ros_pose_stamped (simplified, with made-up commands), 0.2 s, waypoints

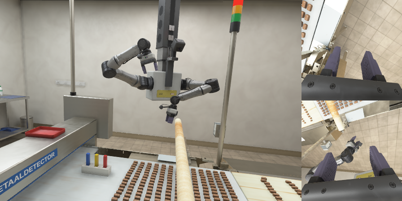R 426 -310 1540, 15 27 -95, -58 -75 -30, 70. L 343 -95 1154, 4 -23 -97, -98 18 -9, 46. Base. Camera 1463 -713 1515, -92 37 -16, 36 93 6
right_pose: {position: {x: 0.4263, y: -0.3103, z: 1.5396}, orientation: {x: -0.936, y: 0.315, z: -0.026, w: 0.154}}
right_gripper: {position: 0.0701}
left_pose: {position: {x: 0.3430, y: -0.0946, z: 1.1540}, orientation: {x: 0.631, y: -0.767, z: 0.102, w: 0.056}}
left_gripper: {position: 0.0459}
base: {forward: 0.0000, left: 0.0000, turn_left: 0.000}

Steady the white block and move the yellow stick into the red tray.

right_pose: {position: {x: 0.4264, y: -0.3103, z: 1.5400}, orientation: {x: -0.936, y: 0.315, z: -0.026, w: 0.153}}
left_pose: {position: {x: 0.3428, y: -0.0951, z: 1.1541}, orientation: {x: 0.631, y: -0.767, z: 0.102, w: 0.056}}
base: {forward: 0.0004, left: 0.0002, turn_left: -0.214}
